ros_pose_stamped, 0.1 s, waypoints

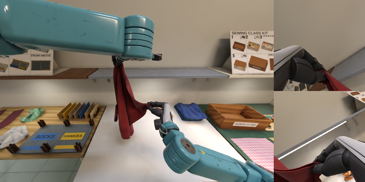R 523 -59 1105, 74 64 -20, 68 -70 24, 0, tips 16 41 125, 21 52 126, 4 48 125. L 572 83 1296, 60 31 -74, -65 -35 -67, 0, tips 18 -44 125, 22 -53 126, 4 -44 124. Base. Head 0 28. Camera 169 0 1367, 89 0 -46, 0 -100 0
right_pose: {position: {x: 0.5227, y: -0.0587, z: 1.1049}, orientation: {x: -0.688, y: -0.358, z: -0.613, w: 0.148}}
right_gripper: {position: 0.0000}
right_thumb: {thumb_x: 0.0161, thumb_y: 0.0407, thumb_z: 0.1254}
right_index: {index_x: 0.0211, index_y: 0.0522, index_z: 0.1262}
right_middle: {middle_x: 0.0044, middle_y: 0.0479, middle_z: 0.1248}
left_pose: {position: {x: 0.5717, y: 0.0831, z: 1.2959}, orientation: {x: -0.799, y: 0.482, z: -0.188, w: 0.307}}
left_gripper: {position: 0.0000}
left_thumb: {thumb_x: 0.0178, thumb_y: -0.0439, thumb_z: 0.1245}
left_index: {index_x: 0.0220, index_y: -0.0532, index_z: 0.1264}
left_middle: {middle_x: 0.0044, middle_y: -0.0439, middle_z: 0.1236}
base: {forward: 0.0000, left: 0.0000, turn_left: 0.000}
head: {pan: -0.001, tilt: 0.480}

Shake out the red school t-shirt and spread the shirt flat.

right_pose: {position: {x: 0.5337, y: -0.0703, z: 1.1186}, orientation: {x: -0.694, y: -0.398, z: -0.592, w: 0.101}}
right_thumb: {thumb_x: 0.0188, thumb_y: 0.0756, thumb_z: 0.1077}
right_index: {index_x: 0.0183, index_y: 0.0288, index_z: 0.1142}
right_middle: {middle_x: 0.0050, middle_y: 0.0381, middle_z: 0.1190}
left_pose: {position: {x: 0.5720, y: 0.0886, z: 1.2940}, orientation: {x: -0.787, y: 0.498, z: -0.198, w: 0.305}}
left_gripper: {position: 0.0007}
left_thumb: {thumb_x: 0.0185, thumb_y: -0.0743, thumb_z: 0.1088}
left_index: {index_x: 0.0188, index_y: -0.0300, index_z: 0.1152}
left_middle: {middle_x: 0.0047, middle_y: -0.0358, middle_z: 0.1191}
base: {forward: 0.0001, left: -0.0003, turn_left: 0.000}
head: {pan: 0.000, tilt: 0.485}
